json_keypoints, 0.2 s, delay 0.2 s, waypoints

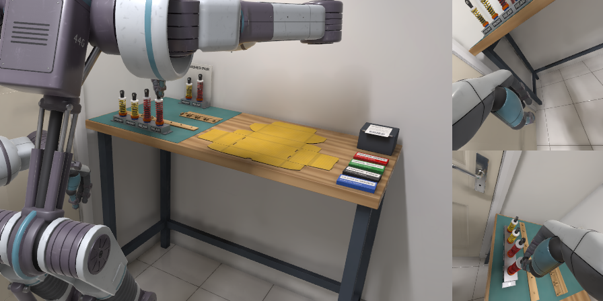R 574 2 1004, -1 -1 -100, 74 67 -1, 0, tips 22 45 153, 25 69 155, 9 55 80. L 274 169 688, 0 0 -100, -100 0 0, 20, tips 22 -38 153, 30 -78 154, 6 -78 154. Base. Camera -753 -479 1333, 92 16 -36, 19 -98 6
{"right": {"points": [575.2, 2.4, 1124.0, 566.4, -5.0, 1004.1, 581.2, 8.5, 1003.9], "thumb": [21.9, 44.9, 152.8], "index": [24.7, 69.0, 154.6], "middle": [8.9, 55.0, 79.5]}, "left": {"points": [273.4, 169.0, 808.2, 253.7, 169.1, 688.2, 293.4, 169.2, 688.2], "thumb": [21.5, -38.0, 153.3], "index": [29.7, -77.7, 154.4], "middle": [6.0, -78.4, 154.3]}, "base": [0.0, 0.0, 0.000]}

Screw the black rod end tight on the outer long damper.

{"right": {"points": [575.0, 1.2, 1125.0, 564.6, 0.9, 1005.1, 585.0, 0.4, 1005.0], "thumb": [22.8, 55.7, 149.3], "index": [26.5, 58.3, 150.7], "middle": [8.9, 55.1, 79.4]}, "left": {"points": [272.8, 169.1, 808.6, 253.3, 169.0, 688.5, 293.5, 169.1, 688.7], "thumb": [21.7, -37.7, 153.4], "index": [29.7, -78.4, 154.5], "middle": [6.0, -78.8, 154.4]}}
